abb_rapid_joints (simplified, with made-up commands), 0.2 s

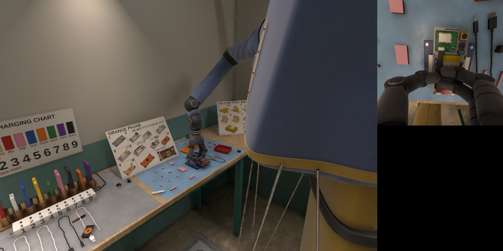R joints 78 68 -122 117 -52 -22 -108, 477 -446 42, -1 0 -100, -48 -88 0, 0, tips 0 -12 158, 15 10 159, -15 10 159. Torso joints 919. Base. Camera 155 648 676, 30 -89 -33, -95 -30 -5
MoveAbsJ [77.6,67.7,-121.8,117.1,-52.4,-22.3,-108.2], v10, fine, tool0;
g_MoveTo 0.2;
Set_thumb [0.0,-12.4,157.9];
Set_index [15.2,10.2,159.5];
Set_middle [-15.2,10.4,159.4];
Set_torso [919.1];
Set_base [0.0,0.0,0.0];

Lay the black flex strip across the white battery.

MoveAbsJ [77.3,67.6,-121.8,116.9,-52.1,-22.4,-108.3], v20, fine, tool0;
g_MoveTo 0.5;
Set_thumb [0.0,-10.8,157.2];
Set_index [15.2,8.9,158.9];
Set_middle [-15.2,9.0,158.8];
